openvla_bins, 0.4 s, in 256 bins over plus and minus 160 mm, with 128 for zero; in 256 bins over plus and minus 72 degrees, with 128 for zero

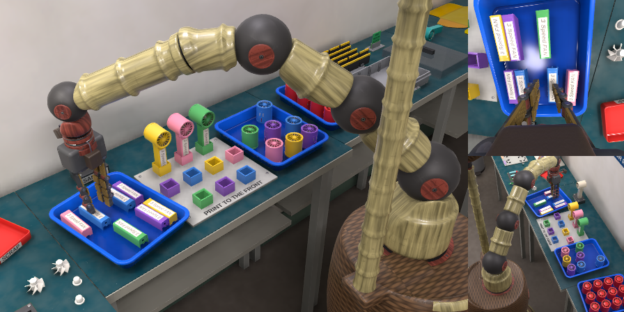R -324 106 1258, 5 78 62, -65 50 -58, 30. Base. Camera 1660, -1 -82 -58

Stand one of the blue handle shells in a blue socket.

133 128 110 145 111 150 58 128 128 128
